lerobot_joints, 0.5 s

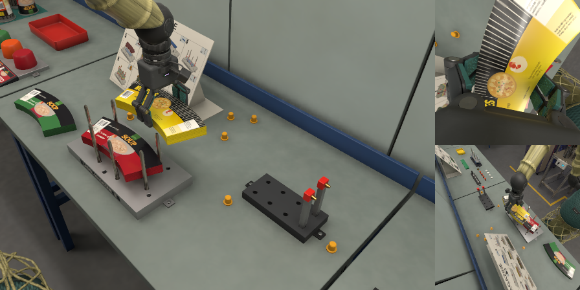R joints 153 14 15 112 -26 -47 -73, 675 -184 198, 0 0 -100, -99 -17 0, 98. Torso joints 604. Base. Camera 341 -927 784, 42 63 -65, 83 -55 1
{"j1.pos": 153.3, "j2.pos": 13.7, "j3.pos": 15.3, "j4.pos": 112.0, "j5.pos": -26.3, "j6.pos": -47.4, "j7.pos": -73.2, "grip.pos": 88, "t1.pos": 604.2, "forward.pos": 0.0, "left.pos": 0.0, "turn_left.pos": 0.0}

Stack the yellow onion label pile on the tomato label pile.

{"j1.pos": 159.9, "j2.pos": 10.8, "j3.pos": 19.4, "j4.pos": 121.8, "j5.pos": -23.3, "j6.pos": -44.8, "j7.pos": -67.6, "grip.pos": 75, "t1.pos": 604.3, "forward.pos": 0.0, "left.pos": 0.0, "turn_left.pos": 0.0}
